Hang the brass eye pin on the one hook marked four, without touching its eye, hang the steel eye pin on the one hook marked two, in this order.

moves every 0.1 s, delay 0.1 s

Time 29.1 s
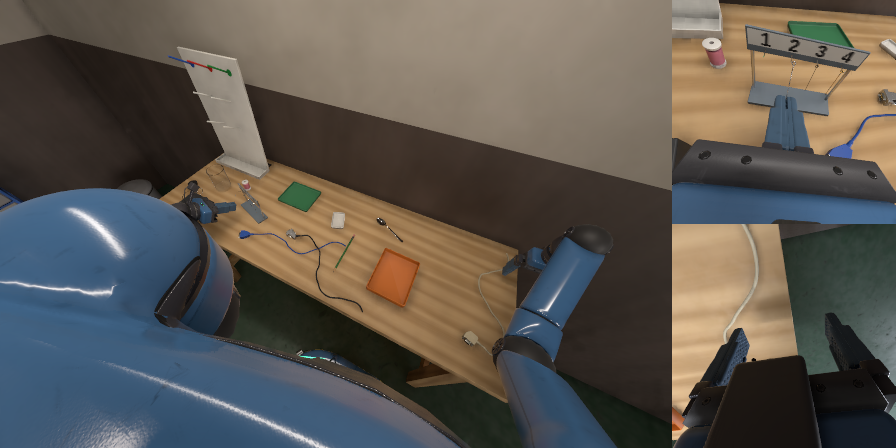C553 R647664325506600505589497455094e594629264 L402660397563548561570500429001e421636304

L507507507
L505505505
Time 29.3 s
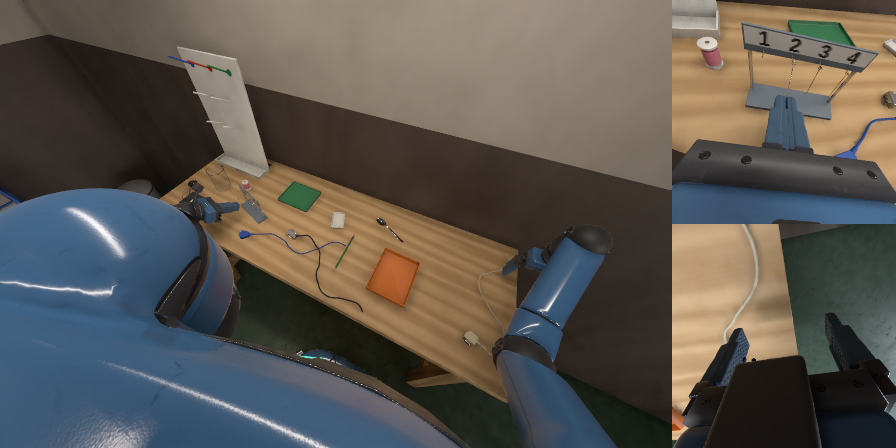C553 R647664325506600505589497455094e594629264 L404662399563548561570499429001e422636305

L503503502
hold
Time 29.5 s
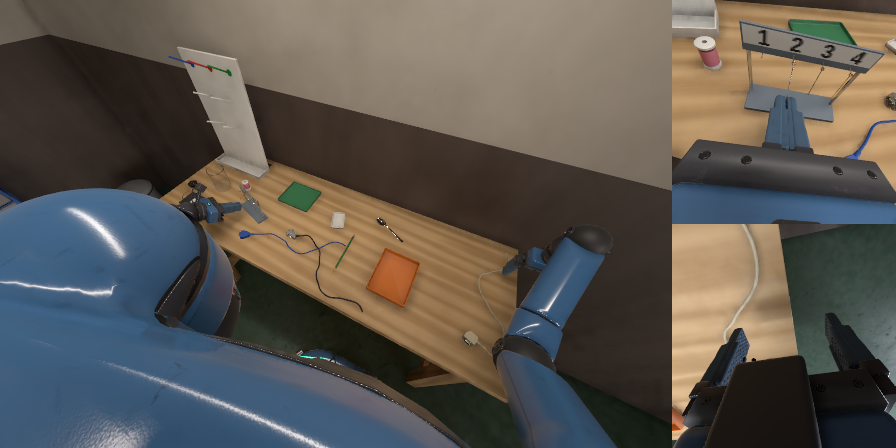C553 R647664325506600505589497455094e594629264 L405663400563548561570499429001e423636306

L500499500
hold
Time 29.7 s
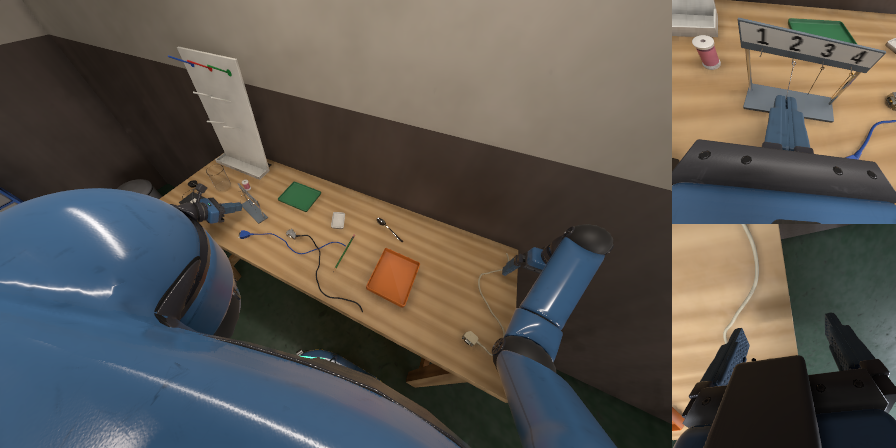C553 R647664325506600505589497455094e594629264 L405663400563548561570499429001e423636306

hold
hold
L501501501
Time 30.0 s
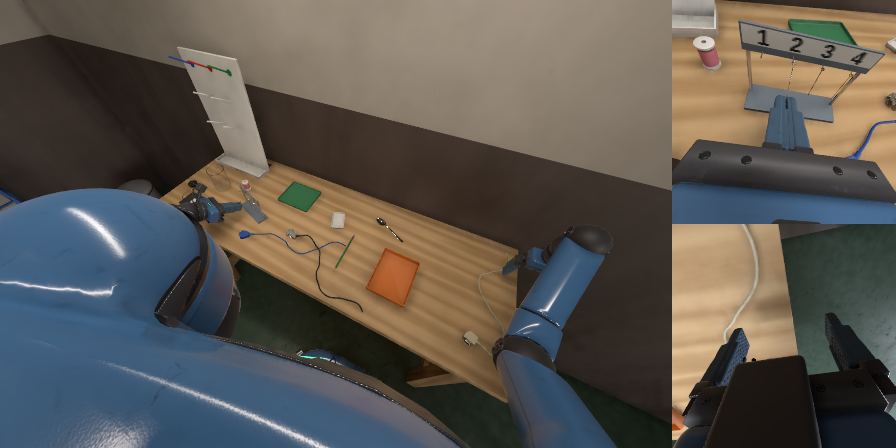C553 R647664325506600505589497455094e594629264 L405663400563548561570499429001e423636306

L502503501
L502503501
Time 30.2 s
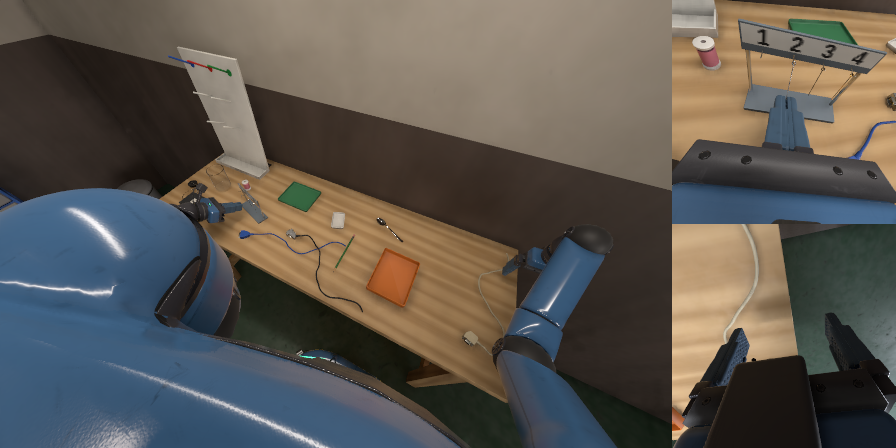C553 R647664325506600505589497455094e594629264 L405664400563548561570500429001e423636306

L502502501
L502501502
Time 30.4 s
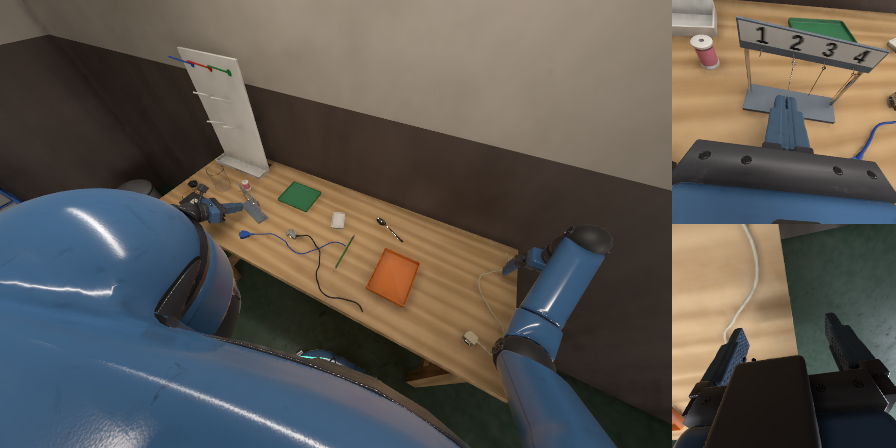C553 R647664325506600505589497455094e594629264 L406664400563548561570500429001e423636306

L502502502
hold
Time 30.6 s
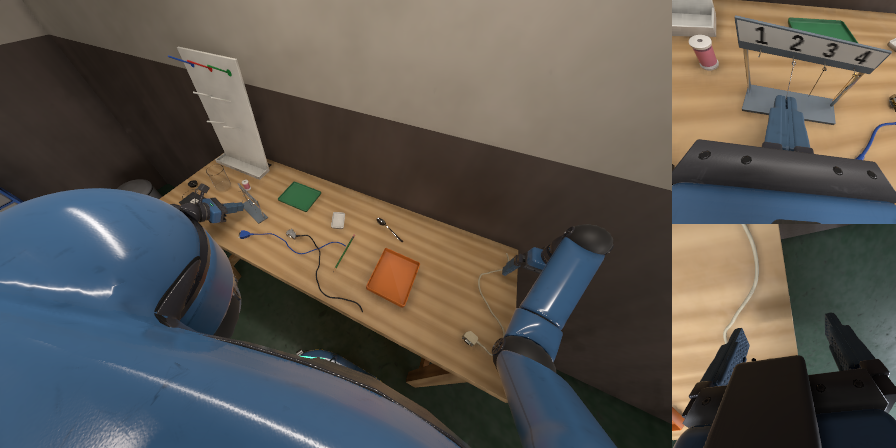C553 R647664325506600505589497455094e594629264 L406665401563548561570500429001e423636306

L501501501
hold
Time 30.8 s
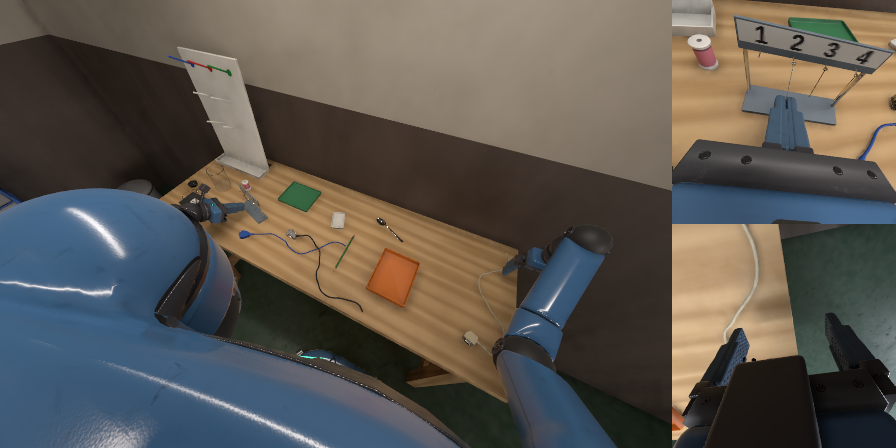C553 R647664325506600505589497455094e594629264 L406665401563548561570500429001e424636306

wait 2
L500500500
L501500501
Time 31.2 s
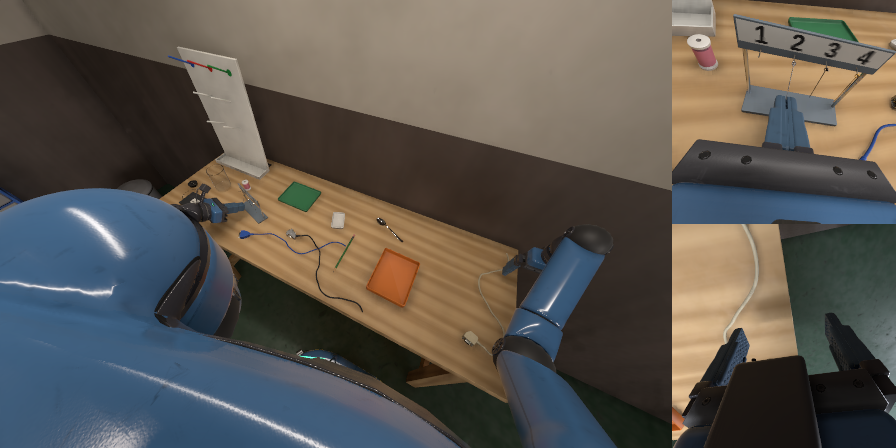C553 R647664325506600505589497455094e594629264 L406665401563548561570500429001e424636306

L501500501
hold
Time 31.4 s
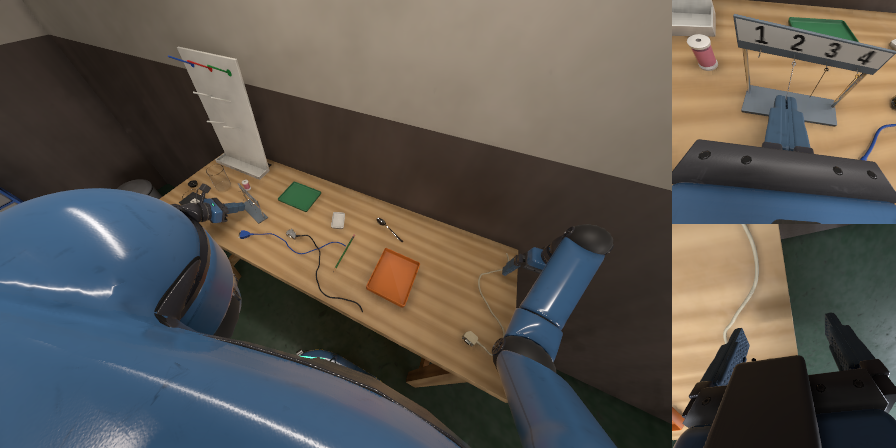C553 R647664325506600505589497455094e594629264 L407665401563548561570500429001e424636306

L500500500
hold
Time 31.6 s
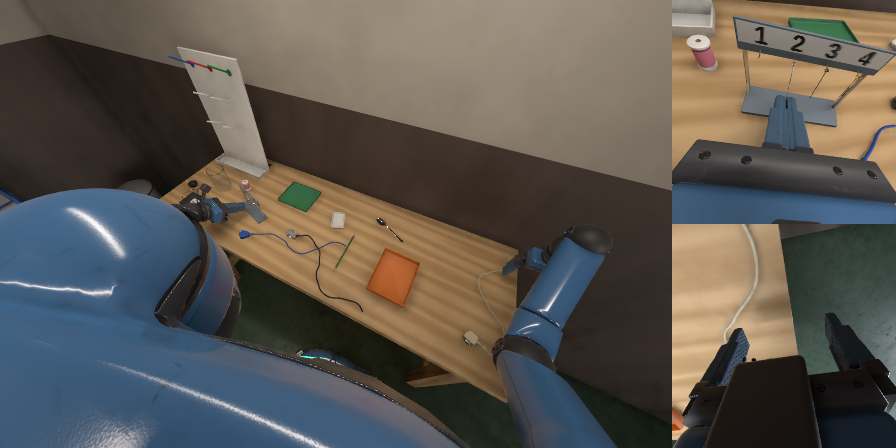C553 R647664325506600505589497455094e594629264 L407665402563548561570500429001e424636306

L500500500500500500513
hold
hold
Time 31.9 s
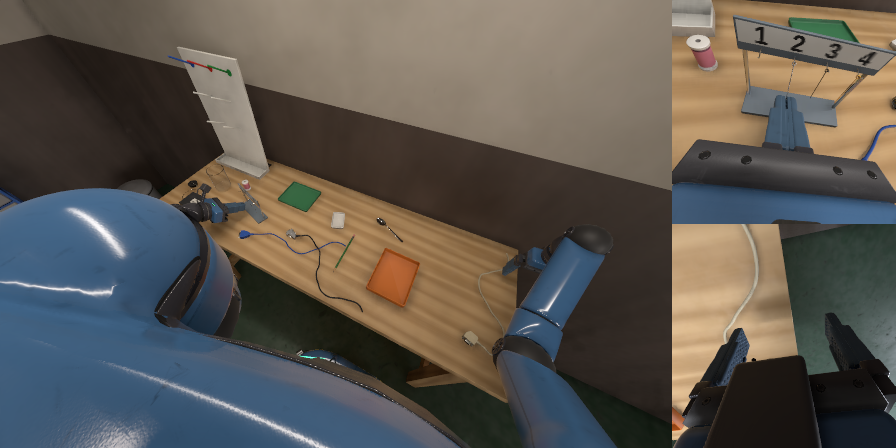C553 R647664325506600505589497455094e594629264 L407665402563548561570500429001e424636306

hold
L499499499
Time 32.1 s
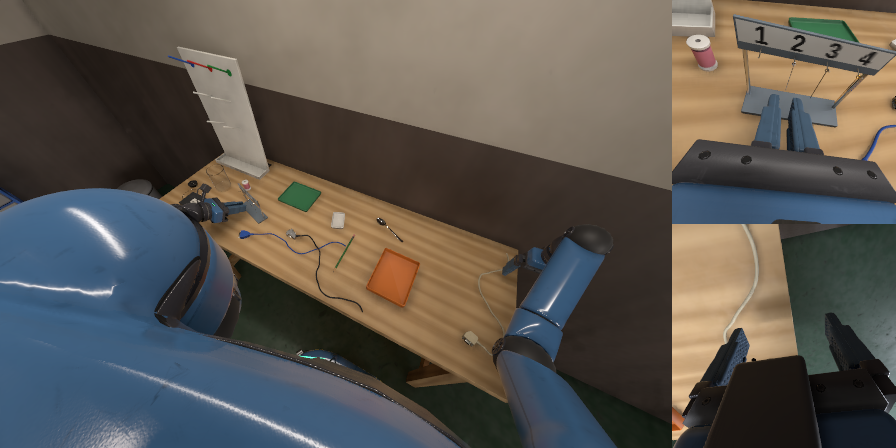C553 R647664325506600505589497455094e594629264 L407665402563548561570500429014e424636306

L495499495
L490499490
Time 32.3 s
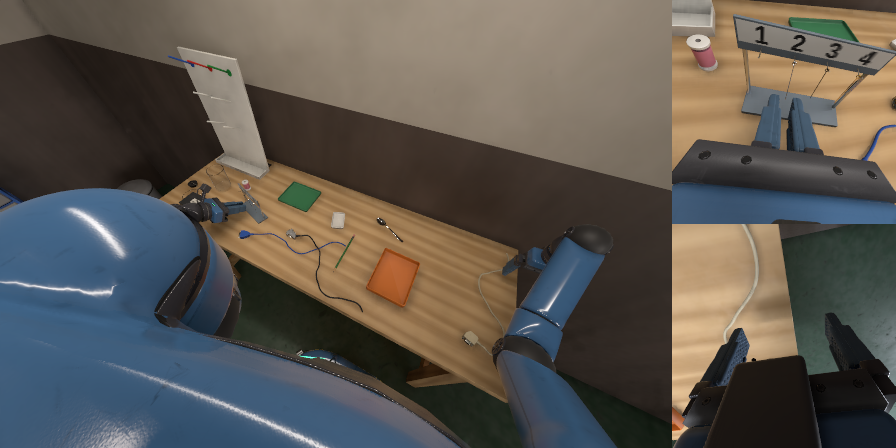C553 R647664325506600505589497455094e594629264 L407665401563548561570499429014e424636306

L487495487
L486489486
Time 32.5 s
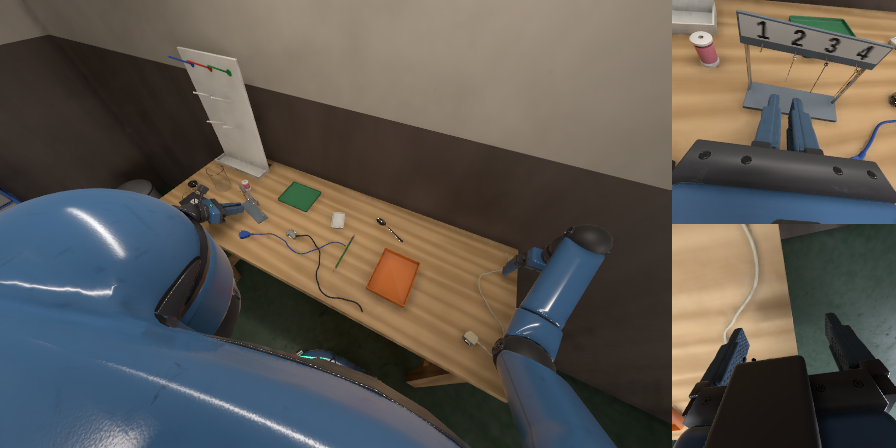C553 R647664325506600505589497455094e594629264 L404665399563548561570499429014e423636305

L484483485
L484478485
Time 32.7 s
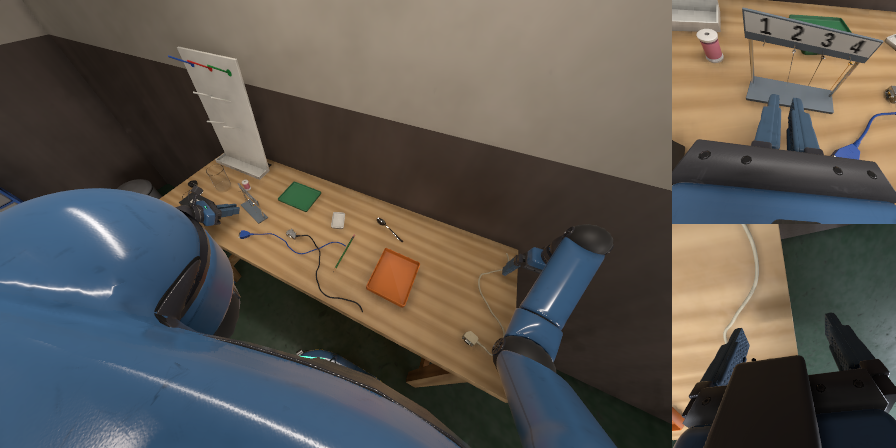C553 R647664325506600505589497455094e594629264 L401663396562548561570500429014e422636304

L488480488
L493485492
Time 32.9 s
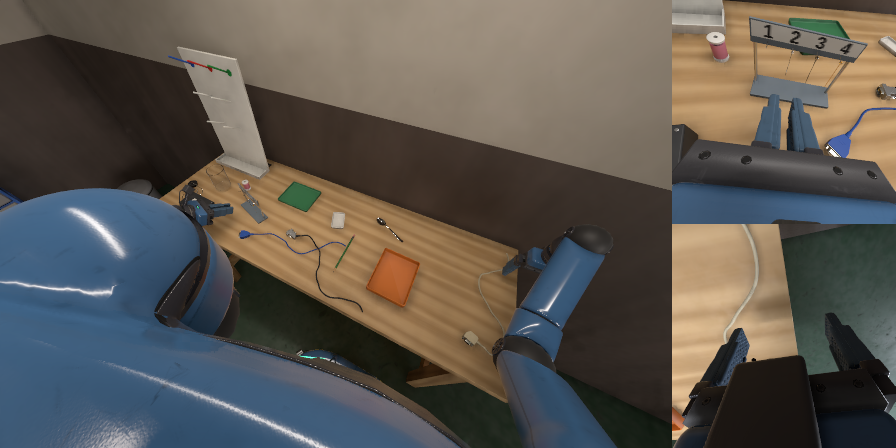C553 R647664325506600505589497455094e594629264 L398658393562548561570500429014e420636303

L496492496
L499497499
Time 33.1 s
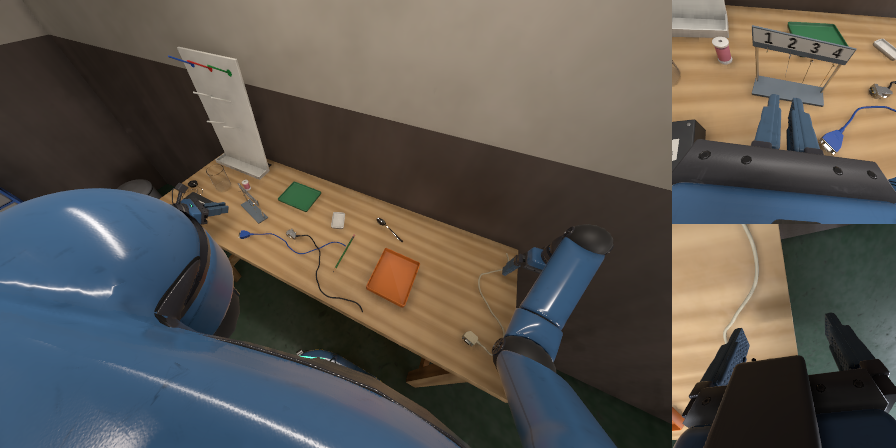C553 R647664325506600505589497455094e594629264 L396655391562548561570500429014e419636303

hold
hold
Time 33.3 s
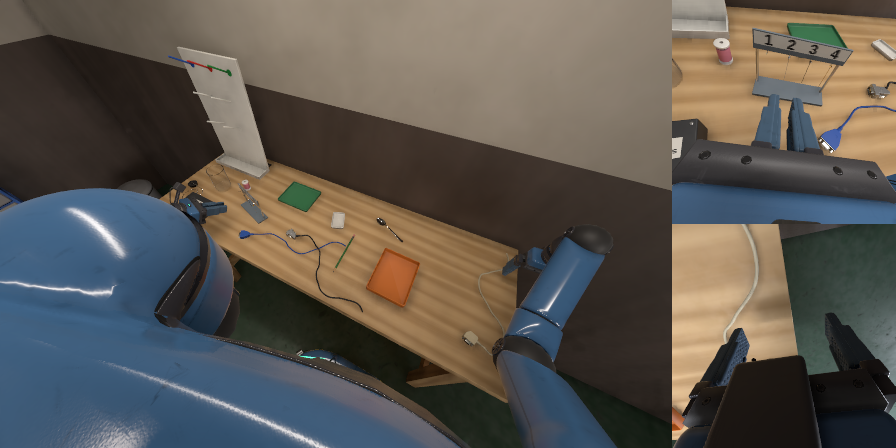C553 R647664325506600505589497455094e594629264 L396654391563548561570500429014e419635303

hold
hold
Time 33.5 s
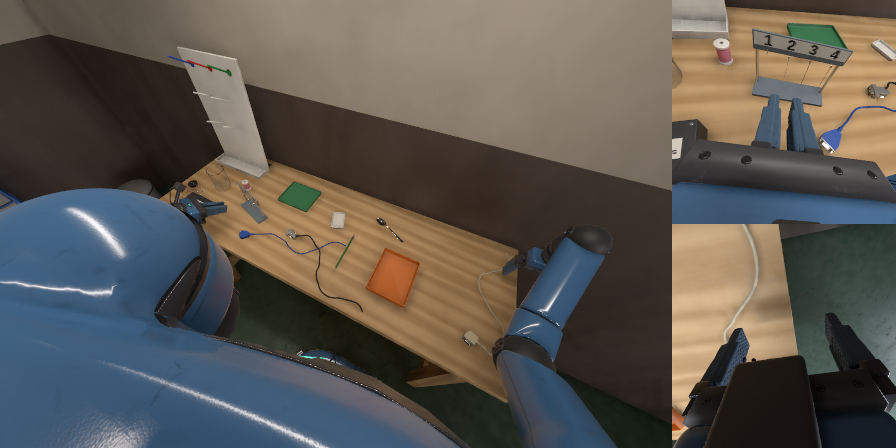C553 R647664325506600505589497455094e594629264 L396654391563548561570500429014e419635303

hold
hold
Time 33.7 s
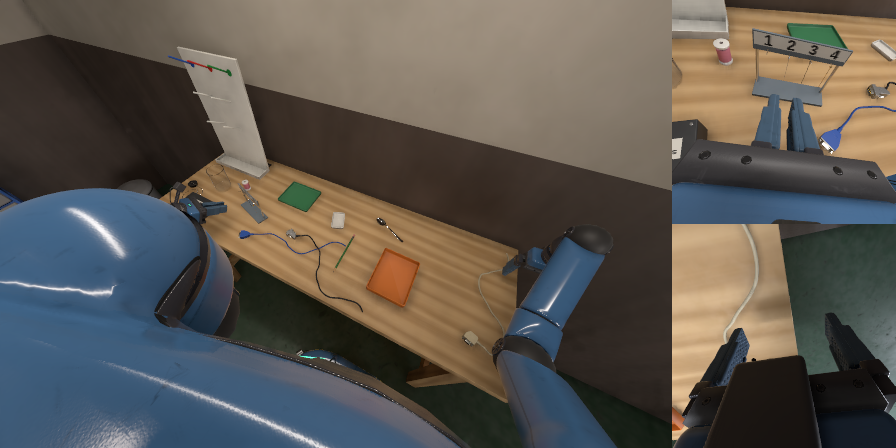C553 R647664325506600505589497455094e594629264 L396654391563548561570500429014e419635303

hold
hold
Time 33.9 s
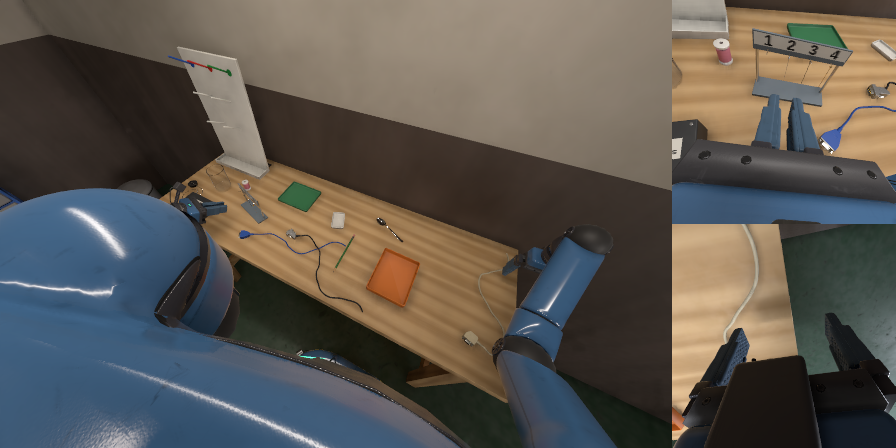C553 R647664325506600505589497455094e594629264 L396654391563548561570500429014e419635303

done
